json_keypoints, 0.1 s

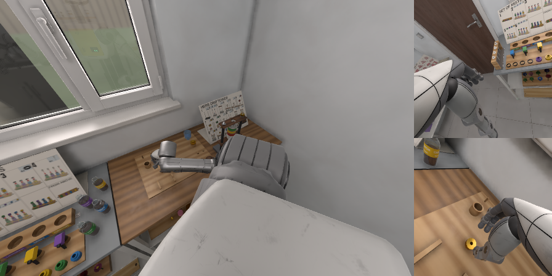R 537 -404 74, 0 0 -100, 97 -22 0, 40, tips 14 23 134, 25 78 135, 7 79 135, -11 43 71. L 451 511 372, 0 0 -100, -100 0 0, 104, tips 9 10 133, 25 -112 135, 6 -113 135, -11 -113 131. Base. Head -66 44. Camera 86 -74 774, 29 -66 -70, -91 -40 0
{"right": {"points": [536.9, -404.0, 194.3, 507.6, -397.6, 74.3, 565.7, -411.0, 74.2], "thumb": [14.1, 22.9, 133.7], "index": [25.5, 78.5, 135.4], "middle": [6.8, 78.9, 135.2], "ring": [-10.8, 43.5, 70.9]}, "left": {"points": [451.1, 510.6, 492.0, 389.4, 510.9, 371.9, 513.1, 510.7, 372.0], "thumb": [8.8, 10.0, 133.1], "index": [24.9, -112.4, 134.9], "middle": [6.5, -112.6, 135.3], "ring": [-11.3, -113.3, 131.3]}, "base": [0.0, 0.0, 0.000], "head": [-1.155, 0.769]}

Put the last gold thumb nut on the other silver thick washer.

{"right": {"points": [536.8, -403.9, 184.6, 507.5, -397.6, 64.7, 565.6, -411.0, 64.6], "thumb": [14.5, 22.8, 133.7], "middle": [6.8, 78.5, 135.1], "ring": [-10.8, 43.6, 70.5]}, "left": {"points": [451.1, 510.8, 491.9, 389.3, 511.0, 371.9, 513.0, 510.9, 372.0]}, "base": [-0.1, 0.0, 0.000]}
